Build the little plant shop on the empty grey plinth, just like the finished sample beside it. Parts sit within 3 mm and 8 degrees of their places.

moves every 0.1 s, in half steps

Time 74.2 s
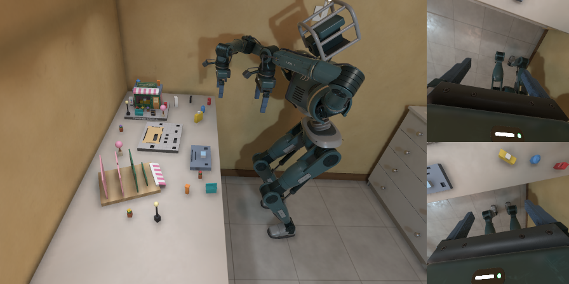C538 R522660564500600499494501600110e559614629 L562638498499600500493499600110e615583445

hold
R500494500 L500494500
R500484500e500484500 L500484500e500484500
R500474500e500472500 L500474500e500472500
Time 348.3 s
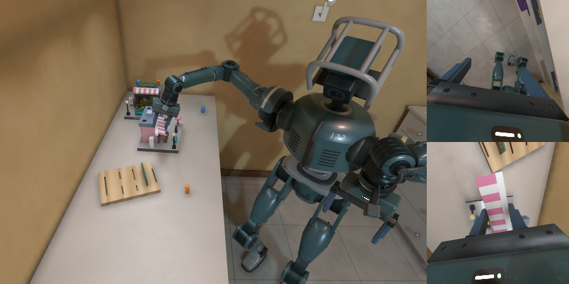C538 R454673499470595496406469484044e531621545 L595633345499600500427499568110e670578342

R495470600500516500500
R495474600502516500500
R495484600502516500500
R494494593500514502500e532504514
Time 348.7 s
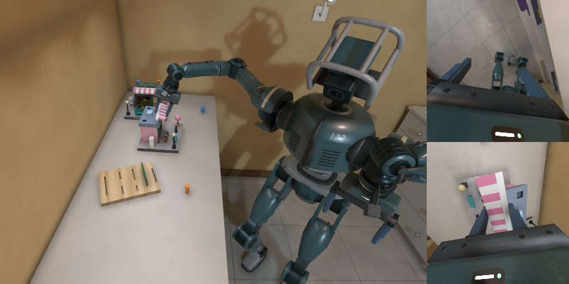C538 R454668520469595500405469495044e539619548 L595633345499600500427499568110e670578342

R496512577500512502500
R497528557502508500500
R497536530502504500500
R499532512
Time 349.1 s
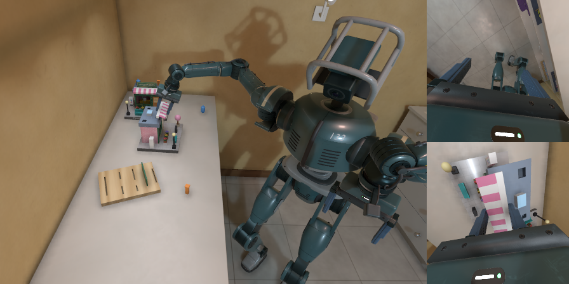C538 R453674531469595501405469499044e543620550 L595633345499600500427499568110e670578342

R501520502
hold
R500500500
hold
hold
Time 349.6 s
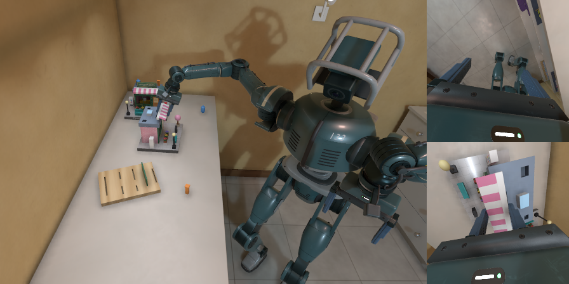C538 R453676531468595501405468499044e543621550 L595633345499600500427499568110e670578342

R500502500500502498500
R500506500499502496500
R500508500
R500506500
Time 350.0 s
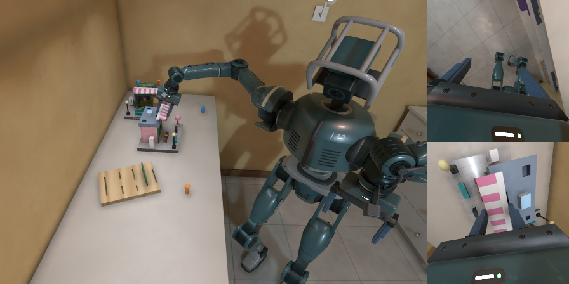C538 R453677531470595501405470500044e542621550 L595633345499600500427499568110e670578342

hold
R500502498
hold
R500502500
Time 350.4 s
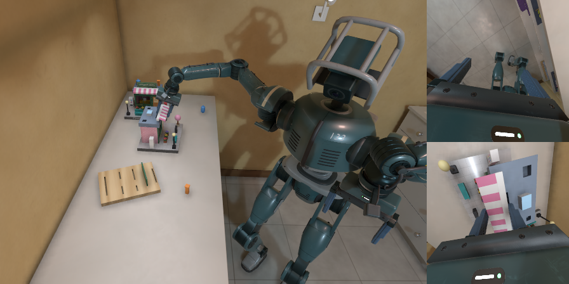C538 R454677531470595501405470500044e542621550 L595633345499600500427499568110e670578342

hold
R500502500
hold
R500502500
hold
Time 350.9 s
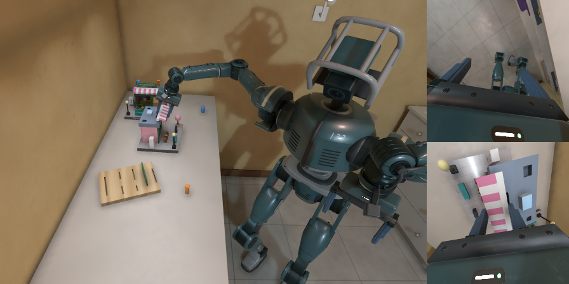C538 R453678531470595501405470500044e542621550 L595633345499600500427499568110e670578342

R500502500
R500502500
R500504500
R500506500
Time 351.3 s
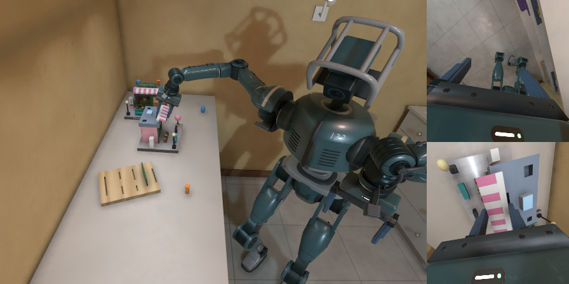C538 R454678531470595501405470500044e542621550 L595633345499600500427499568110e670578342

R500508500
R500508500
R500508500
hold
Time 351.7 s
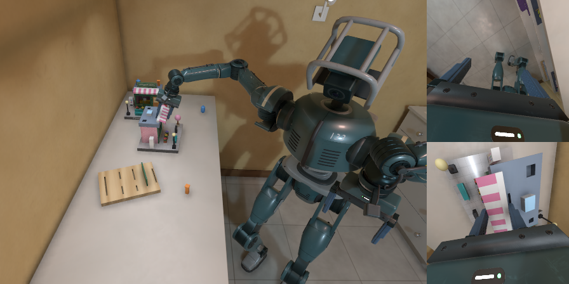C538 R453680531470595501405470500044e542621550 L595633345499600500427499568110e670578342

hold
hold
R500500500500500500514
R500498500
hold
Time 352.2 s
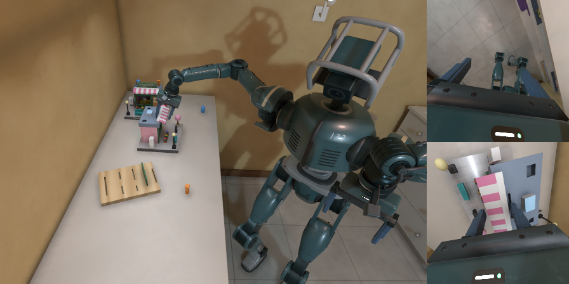C538 R453680531470595501405470500058e542621550 L595633345499600500427499568110e670578342

hold
hold
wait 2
R500474500
R500450498500500500467
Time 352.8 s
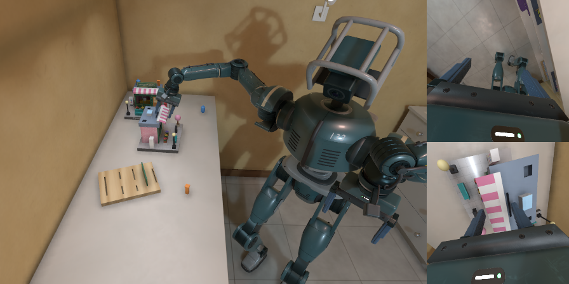C538 R453678531470595501405470500058e542621550 L595633345499600500427500568110e670578342

R499444485500498498500
R495454468503496497500
R492472437504490493500
R491488407503486488500
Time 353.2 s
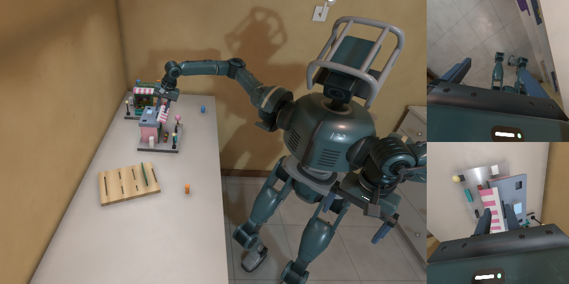C538 R452668521474597502404474495026e538619548 L595633345499600500427499568110e670578342

R488504394503486486500e434516468
R488516392505486487500
R488520392503484488500
R490524395503484488500
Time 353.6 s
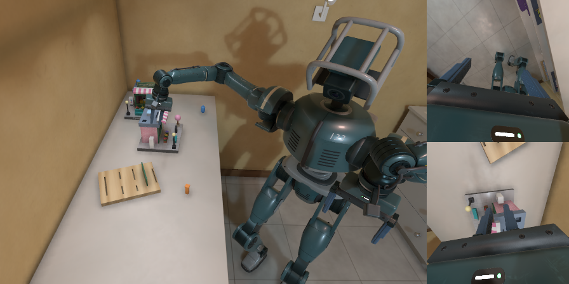C538 R450671498483599502403483484025e523623540 L595633345499600500427499568110e670578342

R490528395503486488500
R488530392501486488500
R487532396501484488500
R489536399501484488500
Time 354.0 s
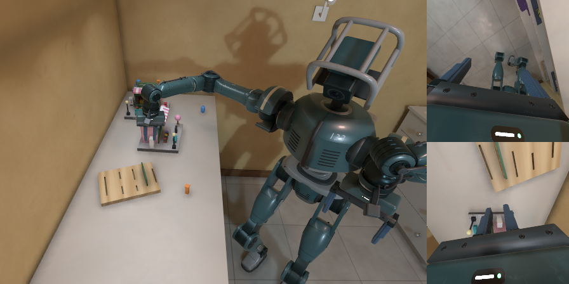C538 R447678475492600502404493473025e508628526 L595633345499600500427500568110e670578342

R489542401500486490500
R490548405500486490500
R491556418500488492500
R493558435501490494500
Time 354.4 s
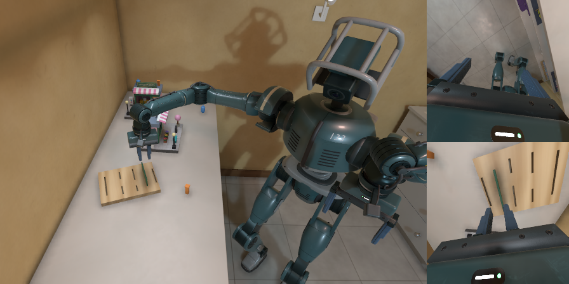C538 R445689456500600502407500464025e498635510 L595633345499600500427499568110e670578342

R495552460
R498540481500498498500
R499522496498500500500
hold
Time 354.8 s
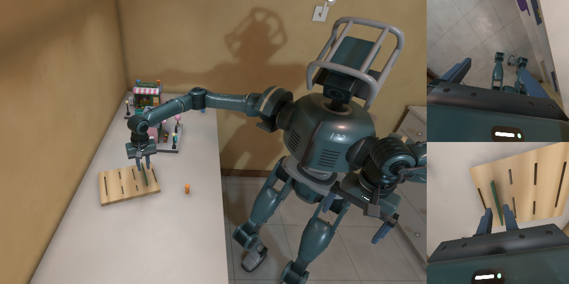C538 R444697452501600502407502462025e496639504 L595633345499600500427499568110e670578342

hold
hold
hold
hold
R500520498
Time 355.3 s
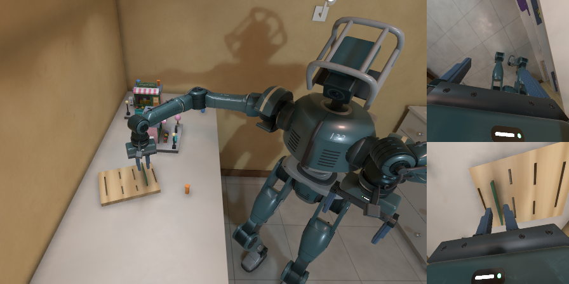C538 R444696452501600501407501462025e496639505 L595633345499600500427499568110e670578342

R500538498
R500540500502500500500
R500530500
R500520500
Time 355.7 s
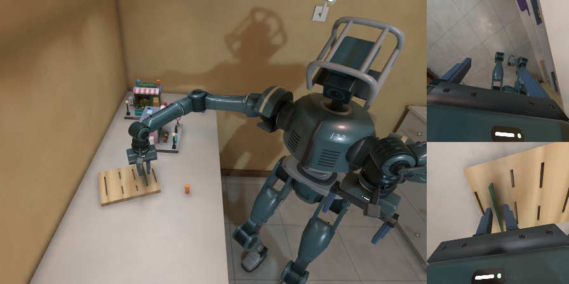C538 R444704452501600502407502462025e496641504 L595633345499600500427499568110e670578342

R500514500
hold
R500502500
R500500500500500500475
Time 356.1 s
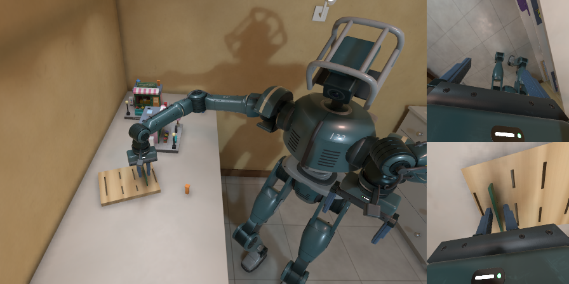C538 R444706452501600502407501462025e496641503 L595633345499600500427499568110e670578342

hold
hold
hold
hold
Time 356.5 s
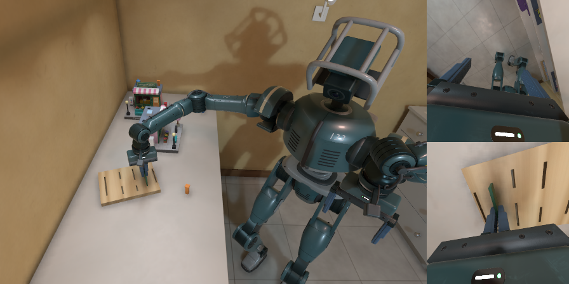C538 R444706452501600502407502462004e496641503 L595633345499600500427499568110e670578342

hold
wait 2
R498478500e498486501
R499456506
R500434525500502502500
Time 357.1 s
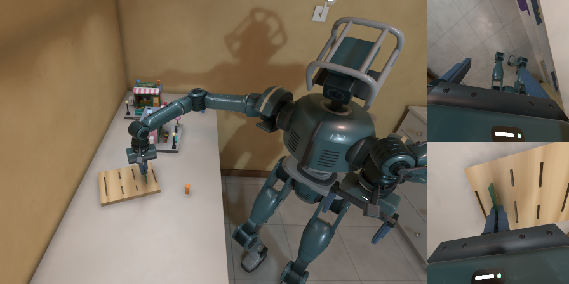C538 R444701452501600502407501462004e496639504 L595633345499600500427499568110e670579342

R502422546500506500500
R500424568500510500500
R501432582500512500500
R503440593500514498500
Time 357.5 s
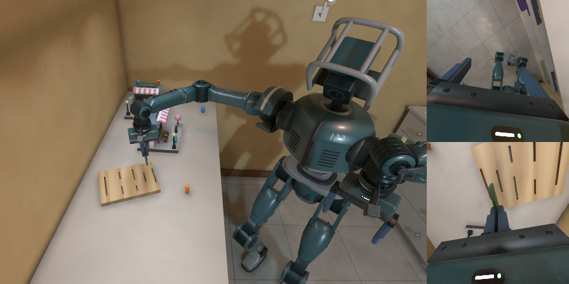C538 R444687463500600502406501467004e500633514 L595633345499600500427499568110e670579342

R502444597500514498500
R501450601500514500500
R501454601500514500500
R502456603500514500500
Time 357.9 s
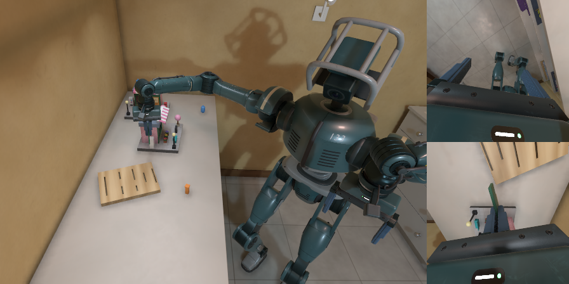C538 R445674487501600502402501479004e508629526 L595633345499600500427499568110e670579342

R502460603500516500500
R500462605500516500500
R500466605502514500500
R501474607502514500500
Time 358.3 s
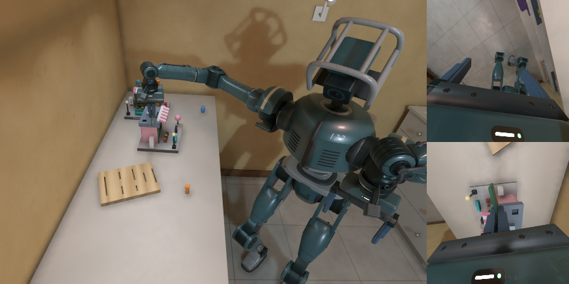C538 R446666507501600501401501489004e515625533 L595633345499600500427499568110e670579342

R500484603502516500500
R502502589500514500500
R501520566500510500500
R501532539
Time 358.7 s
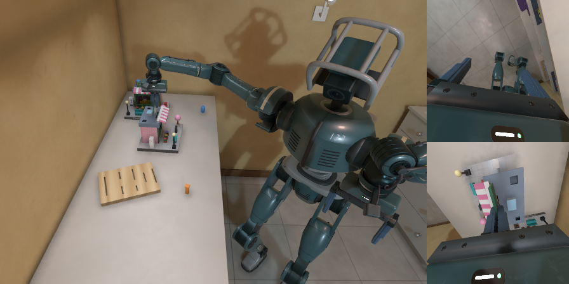C538 R446665529501600501400501500004e519623537 L595633345499600500427499568110e670579342

R500534516502502500500
R499522504
R500508500
hold
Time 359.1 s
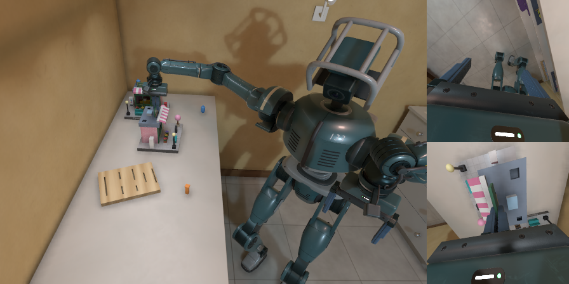C538 R446670531501600502400501501004e520623538 L595633345499600500427499568110e670579342

hold
hold
R500504500
R500506498499500498500
R500508498
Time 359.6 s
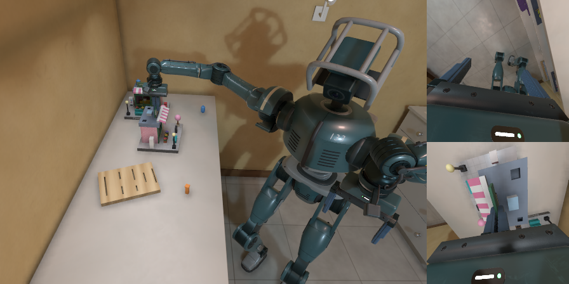C538 R447671531502600502400502501004e520623538 L595633345499600500427499568110e670579342

R500506498
R500504500
R500502500
R500502500
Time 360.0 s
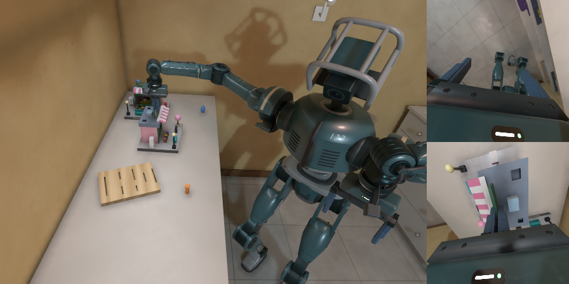C538 R446672530502600501400502501004e520623537 L595633345499600500427499568110e670579342

R500502498
hold
R502500500e503508503
R501502502
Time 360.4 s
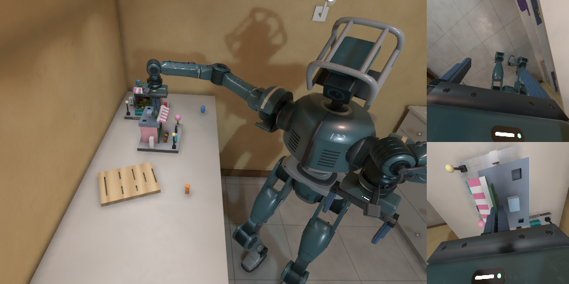C538 R447672530502600502400502501004e520624538 L595633345499600500427499568110e670579342

hold
hold
R498500501
hold
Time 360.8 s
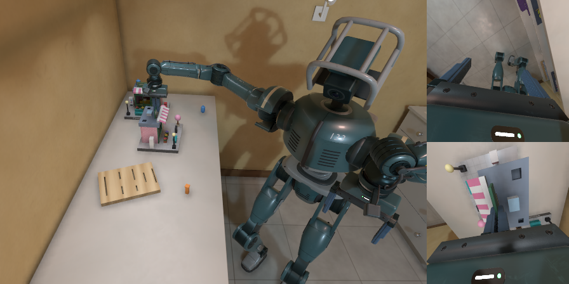C538 R447672531502600501400502501004e520624538 L595633345499600500427499568110e670578342

R498502500
R500504498
R500506498
R500510500
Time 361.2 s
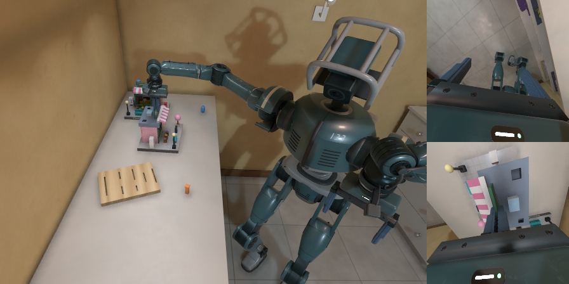C538 R447673531502600502400502501004e520624538 L595633345499600500427499568110e670578342

R500514500500500500500
R500510500
R500508500
hold
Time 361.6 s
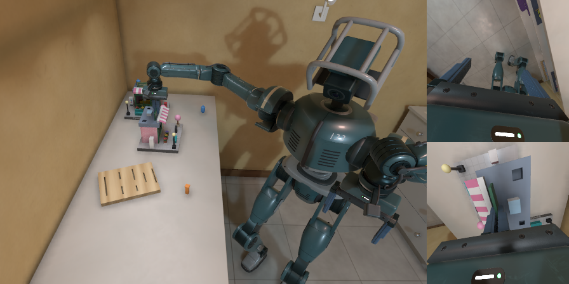C538 R447675531502600502400502501004e520624538 L595633345499600500427499568110e670578342

R500502500
hold
hold
R500500500500500500514
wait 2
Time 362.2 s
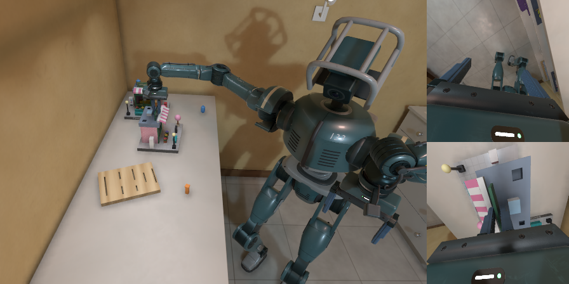C538 R447675531502600502400502501018e520624538 L595633345499600500427499568110e670578342

hold
hold
hold
hold
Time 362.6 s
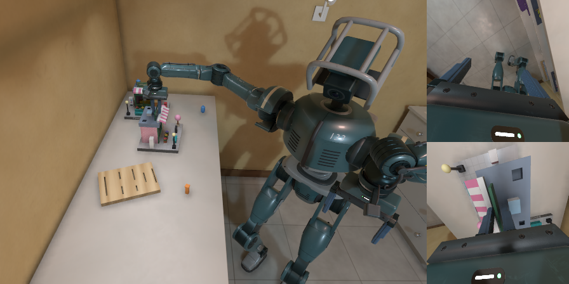C538 R447675531502600502400502501018e520624538 L595633345499600500427499568110e670578342

R500472500
R503448505500500500528
R514442518
R529450536
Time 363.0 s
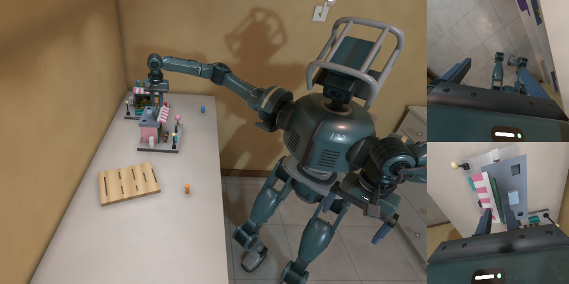C538 R449665533501600502400501501032e521624538 L595633345499600500427499568110e670578342

R543470560500502500500
R558490577
R564510585500502500500
R564522585
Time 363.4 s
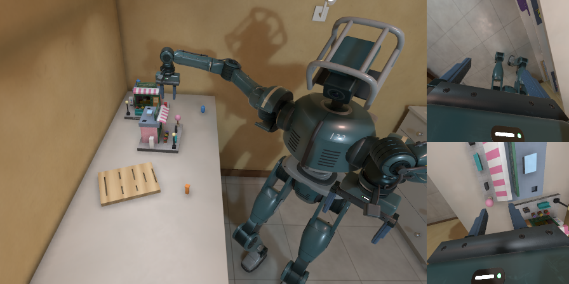C538 R461664549501600502400501502046e532621545 L595633345499600500427499568110e670578342

R564530585500502500500
R562534585e562510525
R561538582500502500500
R561540582
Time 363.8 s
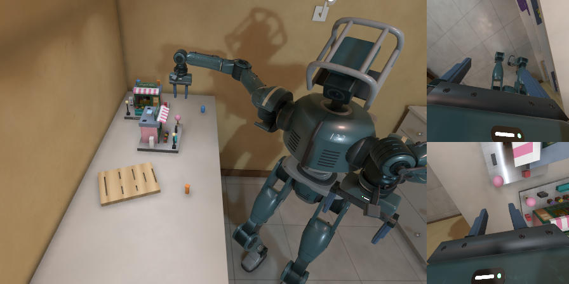C538 R475671567501600501400501504046e546622551 L595633345499600500427499568110e670579342

R561542580500502500500
R561544580
R561546580502502500500
R559548580502502500500
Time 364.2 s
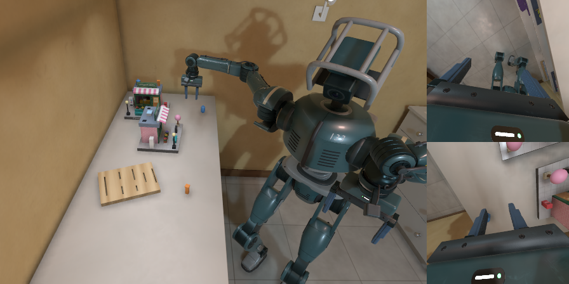C538 R488681584501600502400501505046e555625553 L595633345499600500427499568110e670579342

R558550577
R554554574500502500500
R550558567
R540558555502502500500
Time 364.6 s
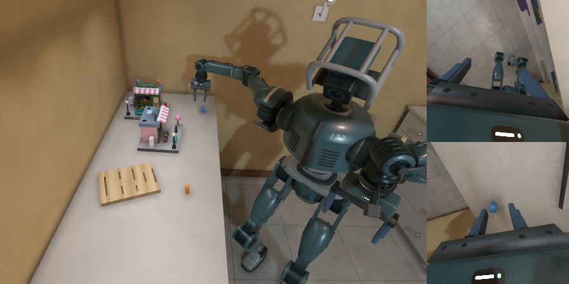C538 R500693599501600501400501506046e559631554 L595633345499600500427499568110e670579342

R526550537
R514538520
R503520507
R500506500
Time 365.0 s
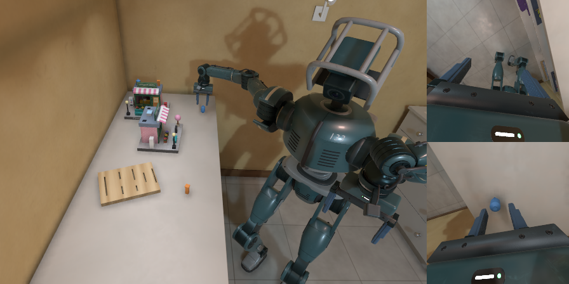C538 R503700603501600501400501506046e558635554 L595633345499600500427499568110e670579342

R500500500
hold
R500502500
R505506497
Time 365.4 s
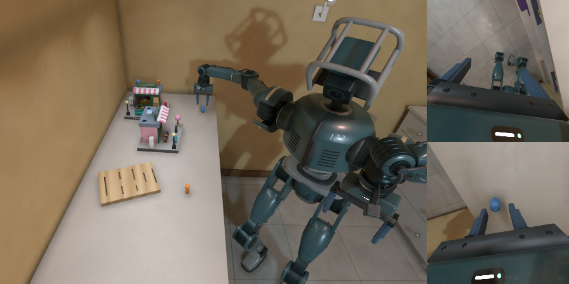C538 R503700603501600502400501506046e558635554 L595633345499600500427499568110e670579342

R510514494
R509524496
R505530497
R500530498
